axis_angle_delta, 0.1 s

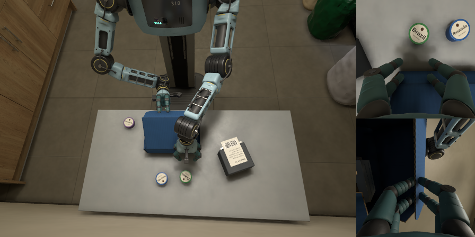R 476 -23 152, 91 14 39, -40 0 92, 0, tips 18 -3 131, 19 12 130, -19 13 131, -19 -3 129. L 647 84 76, 26 0 -97, 1 -100 0, 49, tips 19 33 131, 19 -33 131, -19 -33 131, -19 33 131. Base. Camera 823 116 966, -36 -8 -93, -4 100 -7

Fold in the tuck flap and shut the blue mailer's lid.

right position: 0.2 0.0 -0.1; rotation: -0.09 1.00 -0.01 0.6; thumb: 0.0 0.6 -0.3; index: 0.0 -0.7 -0.3; middle: 0.0 -1.1 -0.4; ring: 0.0 0.4 -0.2
left position: -0.1 -0.1 -0.3; rotation: 1.00 -0.01 0.01 0.2; gripper: 4.9; thumb: 0.0 0.0 0.0; index: 0.0 -0.1 0.0; middle: 0.0 0.1 0.0; ring: 0.0 0.4 0.0
base: 0.0 0.0 0.0
